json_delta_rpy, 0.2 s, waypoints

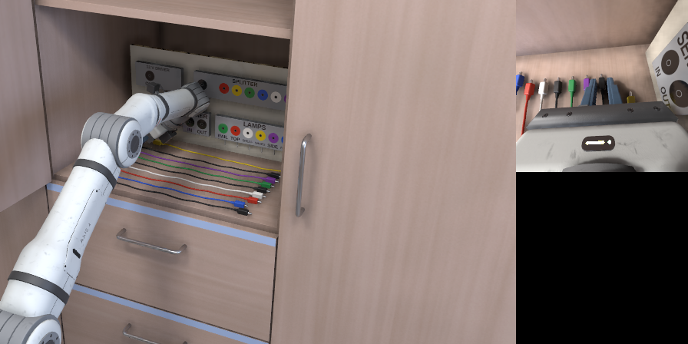R 754 192 16, 1 74 -67, 100 -1 0, 19. Base. Camera -530 -619 655, 85 31 -43, 36 -93 5

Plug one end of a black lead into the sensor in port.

{"arm": {"position": {"x": 0.2, "y": -0.3, "z": -0.3}, "rotation": {"roll": 0.4, "pitch": -0.3, "yaw": 0.0}, "grip": 0.00}, "base": {"forward": 0.2, "left": 0.0, "turn_left": 0.0}}
